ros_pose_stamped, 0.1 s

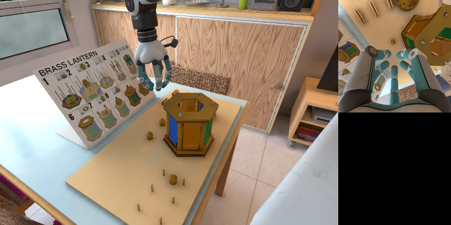R 633 -17 185, -12 -5 -99, -53 85 2, 31, tips 0 -27 146, 20 -7 146, 13 18 146, -13 17 146, -21 -7 146. Camera 146 329 488, 63 -52 -58, -64 -77 -1
pose: {position: {x: 0.6328, y: -0.0170, z: 0.1845}, orientation: {x: 0.273, y: -0.960, z: 0.008, w: 0.067}}
gripper: {position: 0.0308}
thumb: {thumb_x: 0.0000, thumb_y: -0.0268, thumb_z: 0.1461}
index: {index_x: 0.0203, index_y: -0.0067, index_z: 0.1457}
middle: {middle_x: 0.0126, middle_y: 0.0176, middle_z: 0.1460}
ring: {ring_x: -0.0129, ring_y: 0.0175, ring_z: 0.1458}
little: {little_x: -0.0210, little_y: -0.0068, little_z: 0.1458}

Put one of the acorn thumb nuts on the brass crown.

pose: {position: {x: 0.6380, y: -0.0167, z: 0.1638}, orientation: {x: 0.284, y: -0.956, z: 0.008, w: 0.070}}
gripper: {position: 0.0296}
thumb: {thumb_x: 0.0000, thumb_y: -0.0238, thumb_z: 0.1460}
index: {index_x: 0.0199, index_y: -0.0062, index_z: 0.1452}
middle: {middle_x: 0.0118, middle_y: 0.0171, middle_z: 0.1456}
ring: {ring_x: -0.0120, ring_y: 0.0165, ring_z: 0.1454}
little: {little_x: -0.0199, little_y: -0.0064, little_z: 0.1454}
